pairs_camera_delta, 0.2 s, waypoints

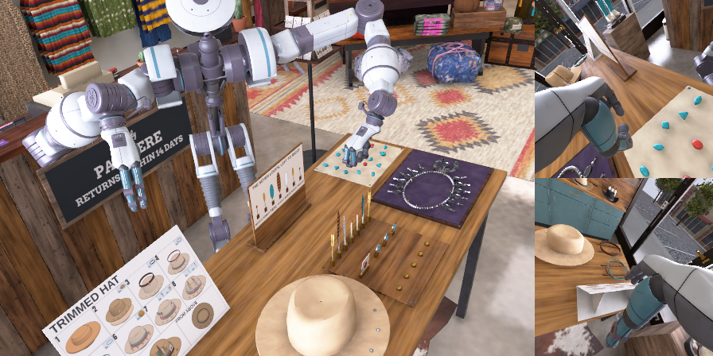R -348 27 1231, 10 82 56, 27 52 -81, 119, tips 21 -14 152, 30 130 154, 6 130 155. L 347 -52 1768, 10 83 55, 76 -43 50, 9, tips 24 -37 133, 26 -78 135, 9 -54 93. Base. Camera 1067, -10 -82 -56

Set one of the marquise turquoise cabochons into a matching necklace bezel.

R: thumb thumb_x=+0 thumb_y=+0 thumb_z=+0 | L: position x=+19 y=+10 z=+38 rotation rx=+1.4 ry=+6.0 rz=+3.7 grip=-1 thumb thumb_x=+0 thumb_y=-1 thumb_z=+0 index index_x=+0 index_y=-1 index_z=+0 middle middle_x=+0 middle_y=+0 middle_z=+0 | base forward=+0 left=+0 turn_left=+0.0
